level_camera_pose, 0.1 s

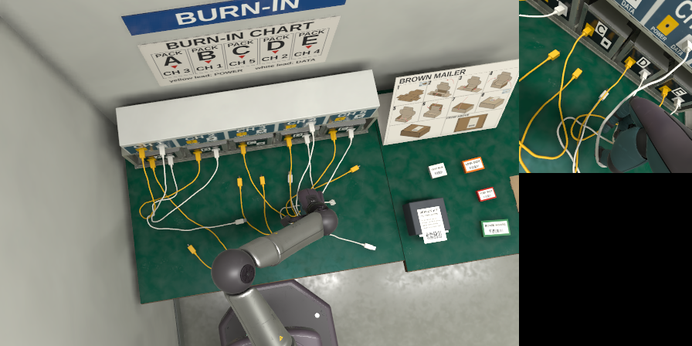R 150 1481 162, -2 97 -24, -15 23 96, 11, tips 13 29 124, 15 67 126, 7 44 74, -10 41 66, -21 39 59. Base. Camera 1581, 0 98 19, 100 0 0
R537870291498597476485523596011t500500500i500500500m500500500r500500500l500500500 B500500500

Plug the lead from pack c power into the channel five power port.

R528870287481597484512519597013t502498500r500500499
